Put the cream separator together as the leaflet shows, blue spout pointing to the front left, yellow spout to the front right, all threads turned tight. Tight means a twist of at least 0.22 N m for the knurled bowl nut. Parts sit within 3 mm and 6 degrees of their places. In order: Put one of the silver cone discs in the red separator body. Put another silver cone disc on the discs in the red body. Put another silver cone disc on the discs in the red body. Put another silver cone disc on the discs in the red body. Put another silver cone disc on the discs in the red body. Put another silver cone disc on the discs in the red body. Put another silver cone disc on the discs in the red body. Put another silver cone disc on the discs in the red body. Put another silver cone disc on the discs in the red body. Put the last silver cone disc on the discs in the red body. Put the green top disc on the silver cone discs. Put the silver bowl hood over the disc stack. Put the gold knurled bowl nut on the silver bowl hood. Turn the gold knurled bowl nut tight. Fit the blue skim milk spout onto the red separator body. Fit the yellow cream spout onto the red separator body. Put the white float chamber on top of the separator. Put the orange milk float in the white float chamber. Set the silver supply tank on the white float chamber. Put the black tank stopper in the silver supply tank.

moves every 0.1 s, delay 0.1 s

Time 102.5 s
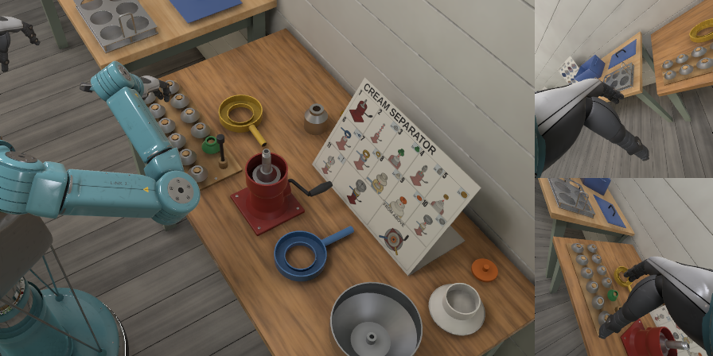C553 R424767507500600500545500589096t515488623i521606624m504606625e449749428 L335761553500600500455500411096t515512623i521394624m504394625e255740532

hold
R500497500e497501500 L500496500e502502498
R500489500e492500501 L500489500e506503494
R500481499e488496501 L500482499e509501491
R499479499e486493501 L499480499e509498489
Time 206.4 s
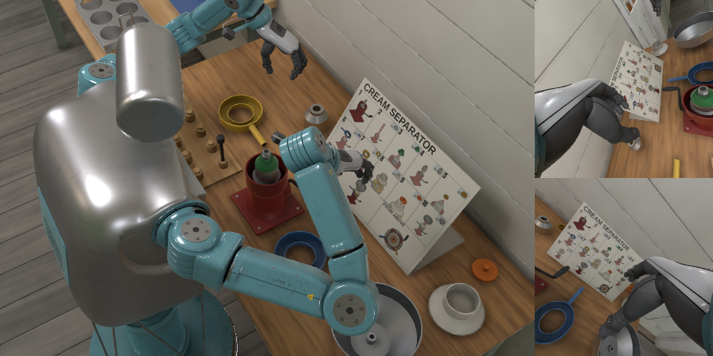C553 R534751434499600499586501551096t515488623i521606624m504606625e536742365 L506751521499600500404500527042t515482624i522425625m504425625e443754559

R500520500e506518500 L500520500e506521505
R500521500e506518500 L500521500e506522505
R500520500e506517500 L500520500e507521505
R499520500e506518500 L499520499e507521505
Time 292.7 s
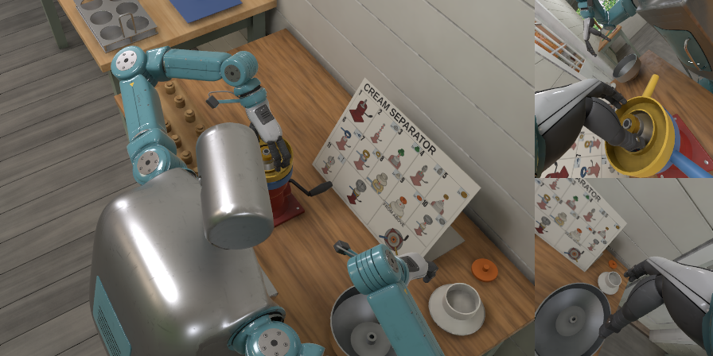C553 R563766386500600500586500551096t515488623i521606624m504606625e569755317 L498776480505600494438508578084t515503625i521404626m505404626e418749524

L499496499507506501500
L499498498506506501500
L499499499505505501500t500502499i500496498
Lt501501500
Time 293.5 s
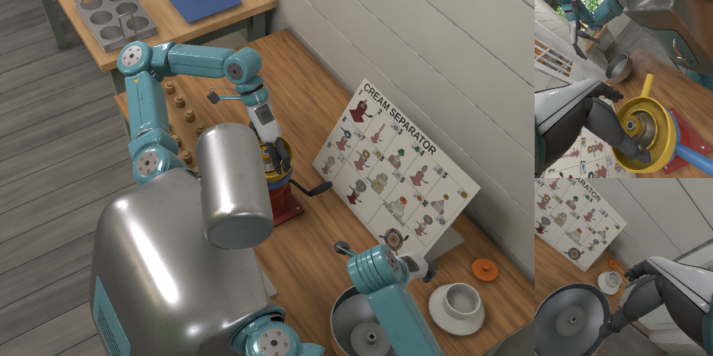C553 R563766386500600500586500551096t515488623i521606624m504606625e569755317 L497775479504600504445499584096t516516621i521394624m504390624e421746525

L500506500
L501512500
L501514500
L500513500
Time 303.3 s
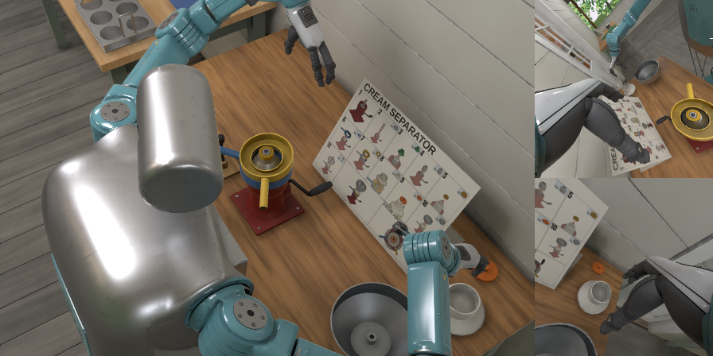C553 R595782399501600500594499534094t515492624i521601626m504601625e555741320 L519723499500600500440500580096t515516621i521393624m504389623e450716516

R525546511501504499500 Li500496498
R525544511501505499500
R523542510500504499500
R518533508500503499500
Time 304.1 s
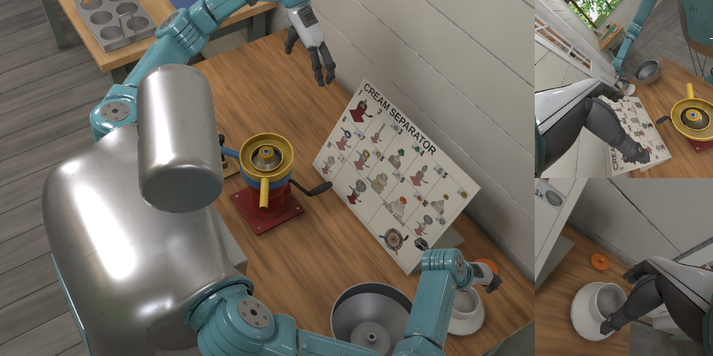C553 R610809406502600501597498526094t515492624i521601626m504601625e552751334 L519723499500600500440500580096t515516621i521393624m504389623e450716516

R500500500
hold
hold
R500500501
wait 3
L495511496500500499500t500501499i500494497m500499500
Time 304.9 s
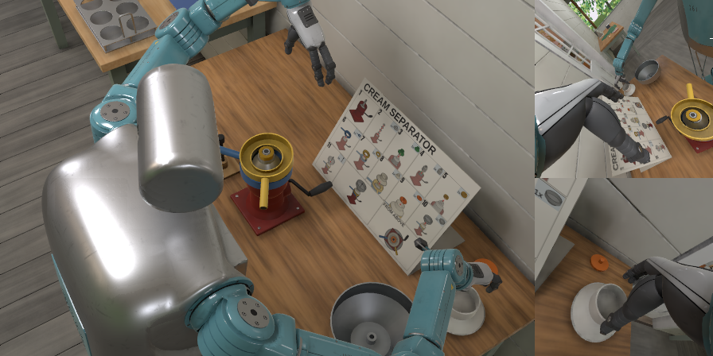C553 R610810406503600501597497526094t515492624i521601626m504601625e552752334 L519723499500600500440500580096t515516621i521393624m504389623e450716516

L489523491500501498500
L483535486500501498500
L479542482500501497500
L477547480500502497500
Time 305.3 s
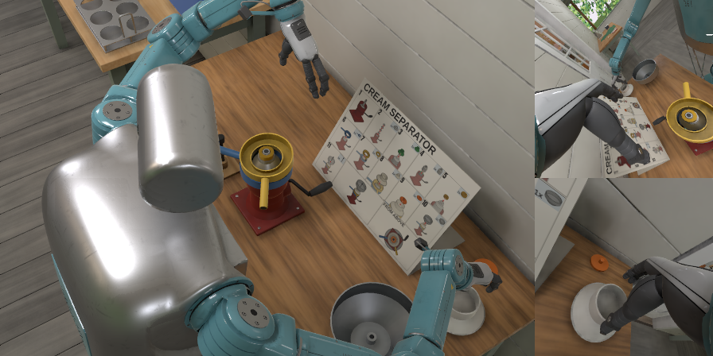C553 R610810406502600501597497526094t515492624i521601626m504601625e552752334 L514734495503600501441501581096t515517620i521392623m504389623e439725518

L476548480499502497500
L476548480499502497500
L477548480500502497500
L478547481500502497500
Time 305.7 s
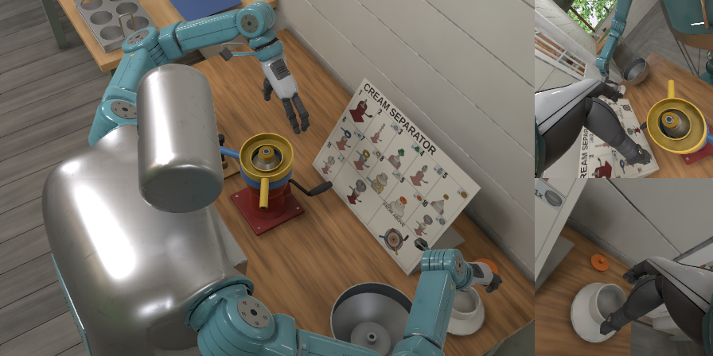C553 R610809406502600501597497526094t515492624i521601626m504601625e552752334 L503757485508600501443504582096t515517620i521392623m504389623e422732518

L480545484499502497500e468502496
L486537488
L492527493
L497515497
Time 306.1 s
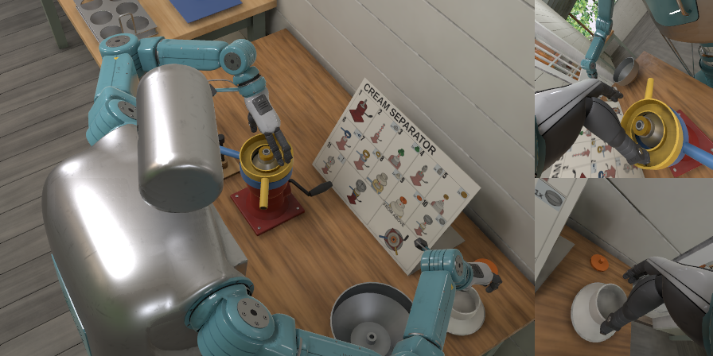C553 R610809406503600501597497526094t515492624i521601626m504601625e552752334 L497773479511599500445506583096t515517620i521392623m504389623e412734516

hold
hold
hold
hold
L501506500501500499500
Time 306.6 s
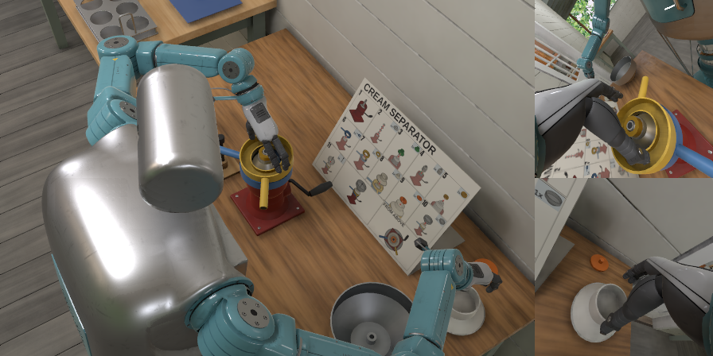C553 R610810406503600501597497526094t515492624i521601626m504601625e552752334 L497774479511599500445506583096t515517620i521391623m504389623e412734516

L501513500
L501515500
L501514501500501500500
L502512500
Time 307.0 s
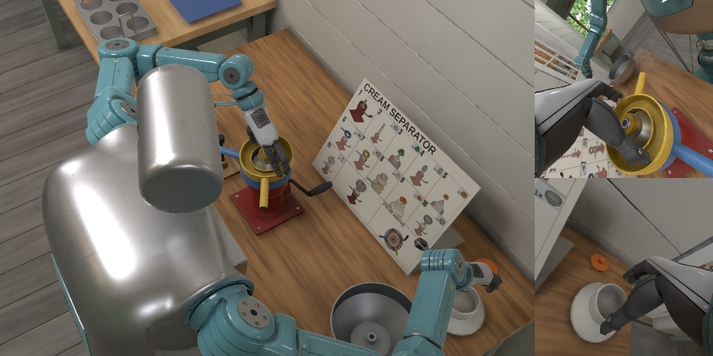C553 R610810406503600501597497526094t515492624i521601626m504601625e552752334 L497780480511599501446506584096t515517620i521391623m504389623e412736516

L502510500
L501506500i500495498
Li500495497
Li500496497
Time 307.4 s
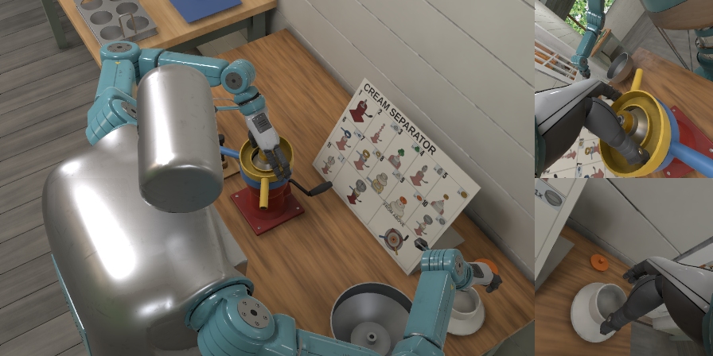C553 R610810406503600501597497526094t515492624i521601626m504601625e552752334 L498783480512599501446506584096t515517620i521388622m504389623e412737515

Li500500499
Lt500500501i500506503m500509503
Lt501490504i501498499m500517502
Lt502489504m500517502
Lt502487503i500506501m500517500
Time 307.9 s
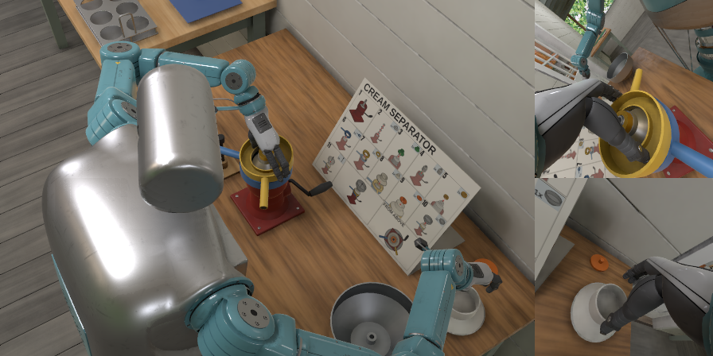C553 R610810406503600501597497526094t515492624i521601626m504601625e552752334 L498782479512599501446505584096t516514622i522389622m504398625e412737515

Lt502487503i500512504m500517500
Li500513503
Li500514503
Li500517503
Li500517503
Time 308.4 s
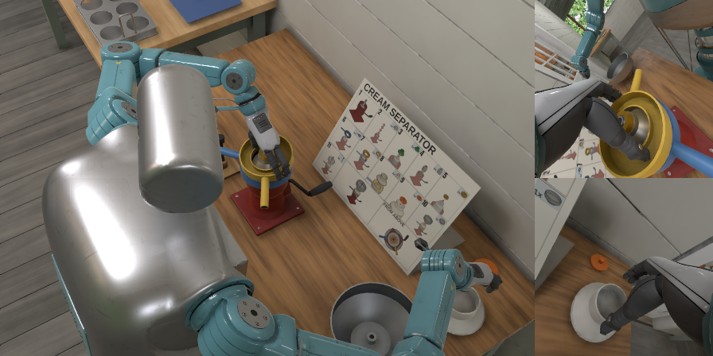C553 R610810406502600501597497526094t515492624i521601626m504601625e552752334 L498782479512599501446506584096t517515622i522400625m503400625e413737515

Lm500514501
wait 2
L498498502499500502500
L498494502497500503500
L499492501495501504500
L500493500495501505500
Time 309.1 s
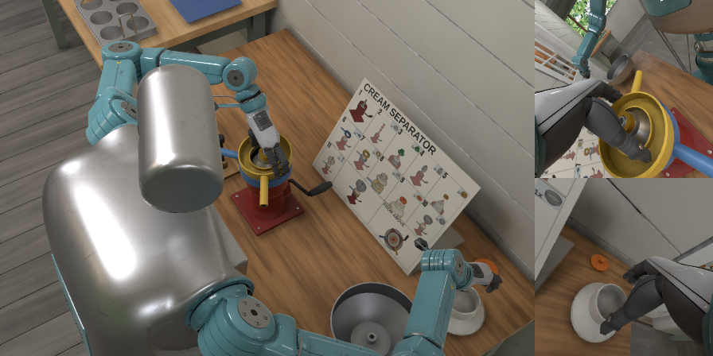C553 R610810406503600501597497526094t515492624i521601626m504601625e552752334 L497780479508600497447507584096t518516621i522401625m503402626e414737516

L500496500497501503500
R500500500 L500498500
L500499500499500500500
hold
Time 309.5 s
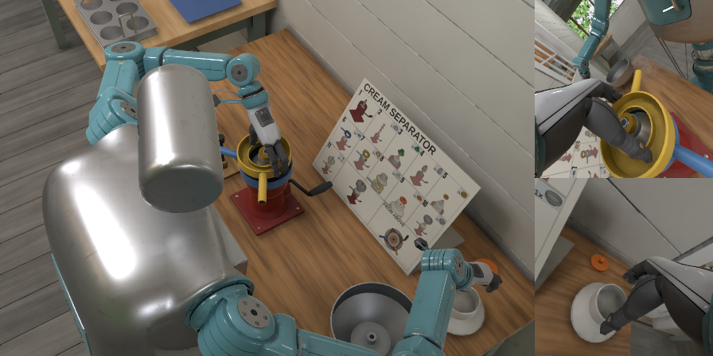C553 R610809406503600501597497526094t515492624i521601626m504601625e552752334 L497779479505600494447508584096t519516622i522401625m503402626e415737516

hold
L502502498501503501500
L504505496502505502500
L504507497
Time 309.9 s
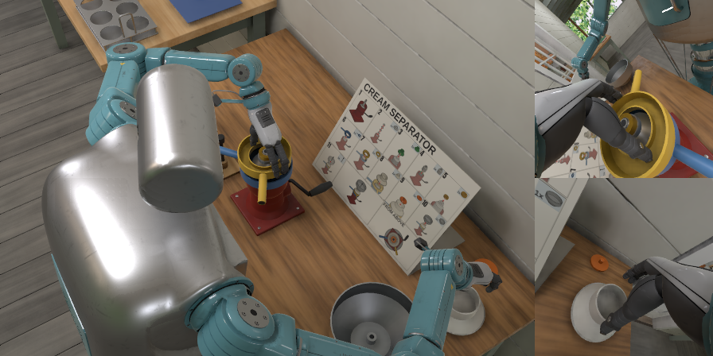C553 R610809406503600501597497526094t515492624i521601626m504601625e552752334 L498781478503600495451506587096t519516622i522401625m503402626e418739515

L501508498
hold
L499502500
hold
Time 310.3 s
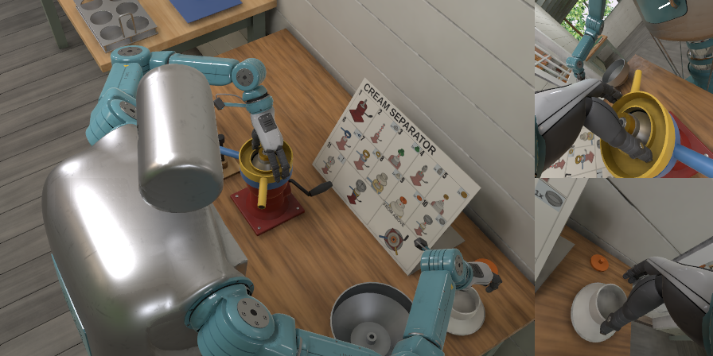C553 R610809406503600501597497526094t515492624i521601626m504601625e552752334 L498782478503600495451506587096t519516622i522401625m503402626e418740515

hold
Lt497503499i500497500m500492500
Lt496511495i500496500m500485498
Lt496513493i500495499m500483497
Li500491497m500490498
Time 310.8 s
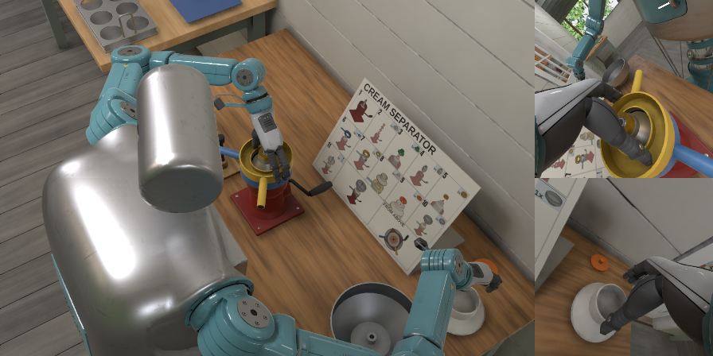C553 R610809406503600501597497526094t515492624i521601626m504601625e552752334 L498782478503600495451506587096t516525618i522396625m503388624e418740515

Lt500501500i500494498m500500501
Lt502495503i500496499m500505502
hold
Lt501500500
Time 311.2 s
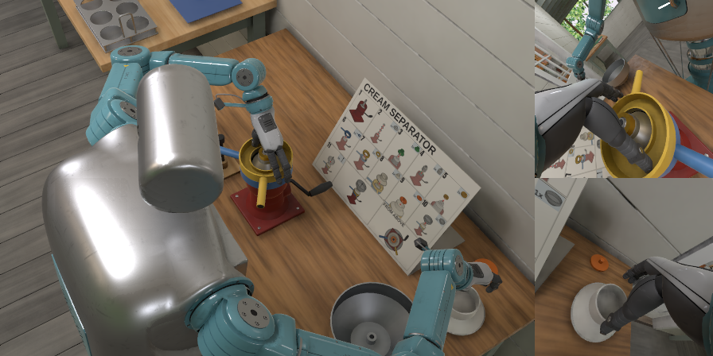C553 R610809406503600501597497526094t515492624i521601626m504601625e552752334 L498782478503600495451506587096t516522619i522391623m503389625e418740515

Lm501501500
hold
hold
L501489500
R499501499500501501500 L501477501
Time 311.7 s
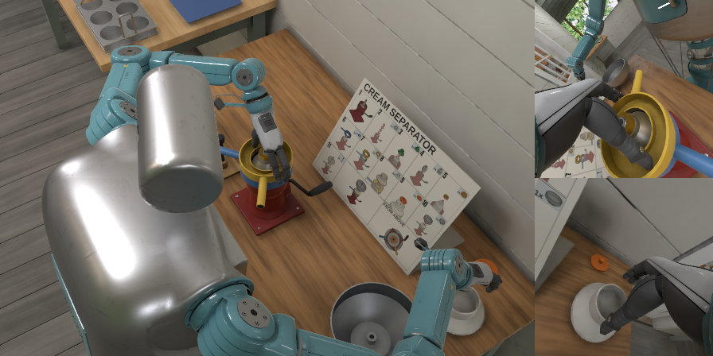C553 R610809406503600501597497526094t515492624i521601626m504601625e552752334 L498781478503600495451506587096t517522619i522393624m504390625e418739515

L502471508
L503472518
L506479533501500501500
L509487546502500501500
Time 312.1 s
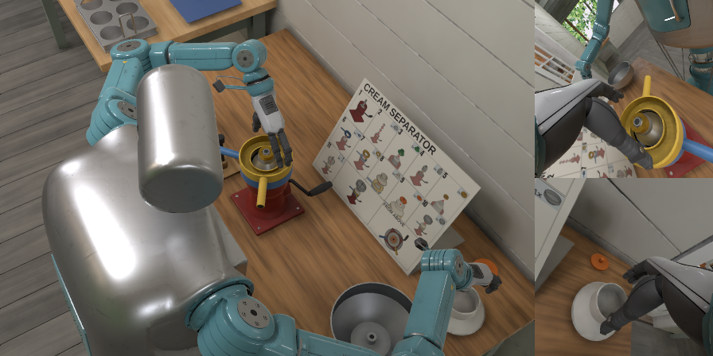C553 R610810406502600501597498525094t515492624i521601626m504601625e552752334 L500770486503600495451505587096t517522619i522393624m504390625e420736517

L510492552502500502500
L510494553502500501500
L510494552503500501500
L510495549
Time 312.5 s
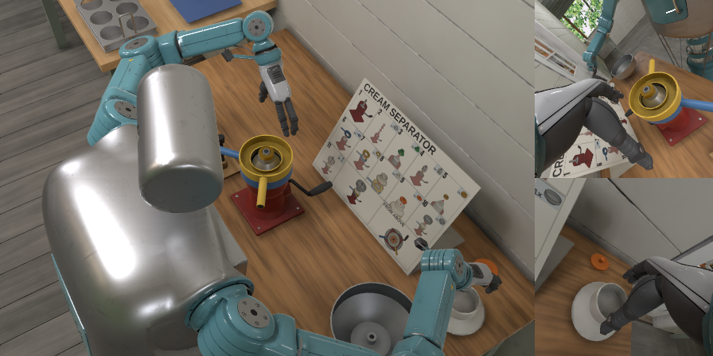C553 R610810406502600501597498525094t515492624i521601626m504601625e552752334 L504767508501600498451503587096t517522619i522393624m504390625e427735517

L508496538502500501500e520492501
L505498527
L502499514
L501500505
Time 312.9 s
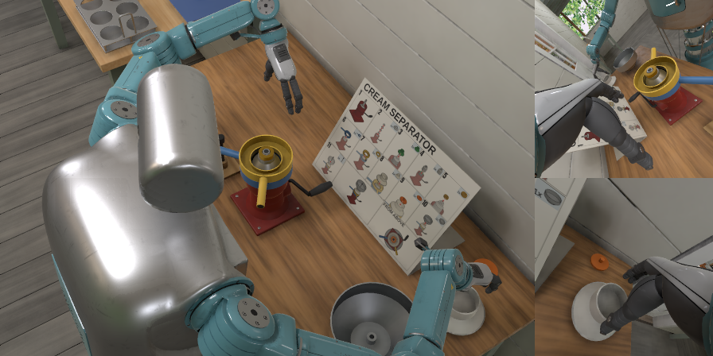C553 R610810406502600501597498525094t515492624i521601626m504601625e552752334 L506765520500600499451501587096t517522619i522393624m504390625e434732517

hold
L500500500501500500500
hold
hold
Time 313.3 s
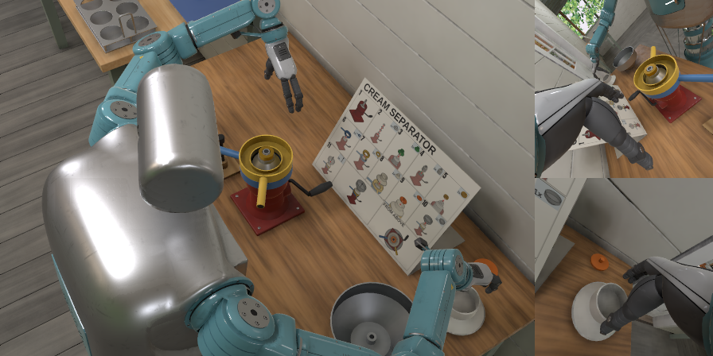C553 R610810406502600501597498525094t515492624i521601626m504601625e552752334 L506765520500600500451500587096t517522619i522393624m504390625e434732517

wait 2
R501510499
R502520499499499499500e498504505
R501522500
R500516500500500500500
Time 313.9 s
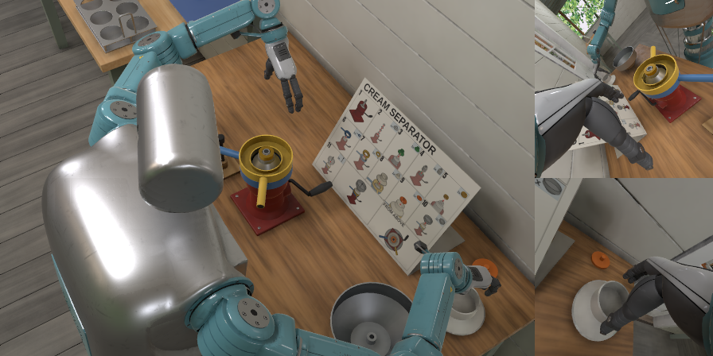C553 R610816406502600500597498526094t515492624i521601626m504601625e552753335 L506765520500600500451500587096t517522619i522393624m504390625e434732517

R499509499
R500503500
hold
hold
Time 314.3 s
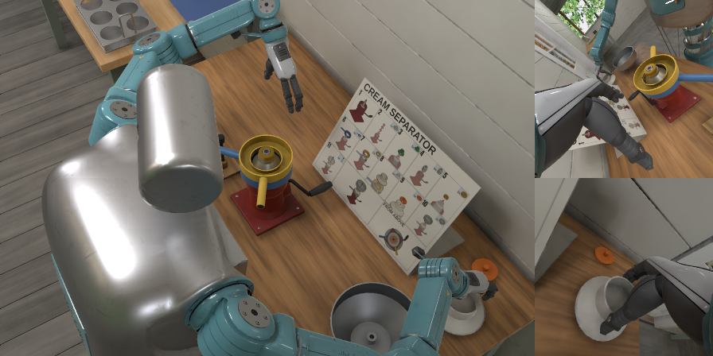C553 R610818406502600500597498525094t515492624i521601626m504601625e551754336 L506765520500600500451500587096t517522619i522393624m504390625e434732517

Rt500502500i500497500m500497500
Rt500508500i500492500m500492500
Rt500511500i500489500m500488500
Rt500511500i500490500m500489500
Rt500501500i500499500m500499500
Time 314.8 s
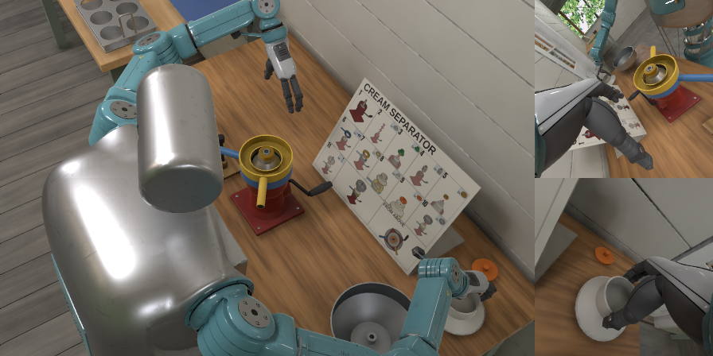C553 R610818406502600500597498525075t515501624i521591626m504591625e551754336 L506765520500600500451500587096t517522619i522393624m504390625e434732517

Rt500509501i500497501m500501500
Rt500518501i500492501m500498500
Rt501519501i499488501m500495500
R500498500t501518500i499486500m500492500
R499489501
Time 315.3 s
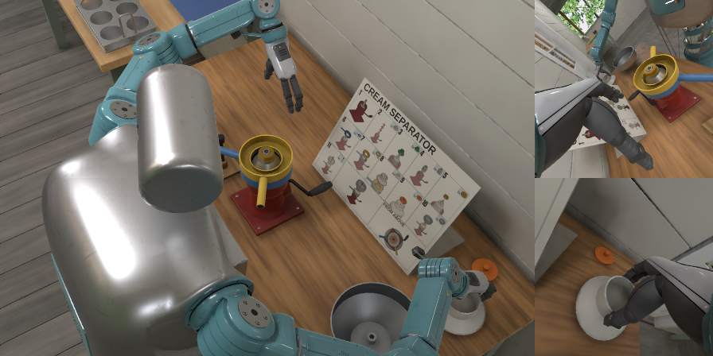C553 R610818406502600500597498525074t515503625i521592626m504592625e551754336 L506765520500600500451500587096t517523619i522393624m504390625e434732517

R497477503500499500500
R491466507500496500500t501519500
R484460510500493500500
R478457514500491500500e507484493
